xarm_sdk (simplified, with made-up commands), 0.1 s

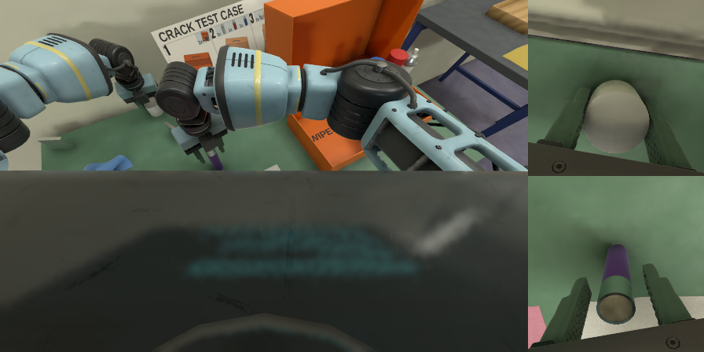R 388 150 89, 0 2 -100, 59 -81 -2, 52. L 631 415 20, 16 8 -98, 39 -92 -1, 50. Base. Head 0 66. Camera 126 0 521, 41 0 -91, 0 -100 0
right.set_servo_cartesian([387.8, 150.2, 89.5, -179.1, -0.8, 36.2])
right.set_gripper_position(401)
left.set_servo_cartesian([630.9, 414.7, 19.7, -179.6, -10.2, 23.0])
left.set_gripper_position(385)
base.move(0.0, 0.0, 0.0)
head.move(0.1, 66.1)

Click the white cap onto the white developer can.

right.set_gripper_position(355)
left.set_servo_cartesian([631.0, 414.5, 19.8, -179.5, -10.2, 23.0])
left.set_gripper_position(367)
base.move(0.1, -0.1, 0.0)
head.move(0.2, 65.9)
